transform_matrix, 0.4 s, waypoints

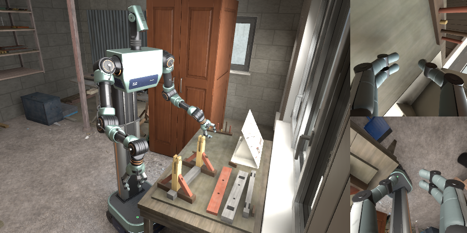R 492 -372 150, -15 -6 -99, -41 -91 12, 38, tips 0 -28 145, 12 27 147, -12 27 146. L 363 477 86, 23 58 -78, 18 77 62, 35, tips 0 27 146, 12 -26 147, -12 -26 147. Base. Camera 1243 -876 915, -63 66 -40, 72 70 3
right matrix: 0.900 -0.407 -0.153 0.492 -0.420 -0.906 -0.058 -0.372 -0.115 0.117 -0.986 0.150; gripper: 0.038; thumb: 0.000 -0.028 0.145; index: 0.012 0.027 0.147; middle: -0.012 0.027 0.146
left matrix: -0.955 0.185 0.232 0.363 0.288 0.765 0.575 0.477 -0.072 0.616 -0.784 0.086; gripper: 0.035; thumb: 0.000 0.027 0.146; index: 0.012 -0.026 0.147; middle: -0.012 -0.026 0.147
base: 0.000 0.000 0.000

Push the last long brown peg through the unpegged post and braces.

right gripper: 0.039; thumb: 0.000 -0.029 0.145; index: 0.012 0.028 0.147; middle: -0.012 0.028 0.146
left matrix: -0.859 0.401 0.319 0.355 0.481 0.419 0.770 0.556 0.175 0.815 -0.553 0.124; thumb: 0.000 0.026 0.145; middle: -0.012 -0.026 0.146
base: 0.000 0.000 0.001
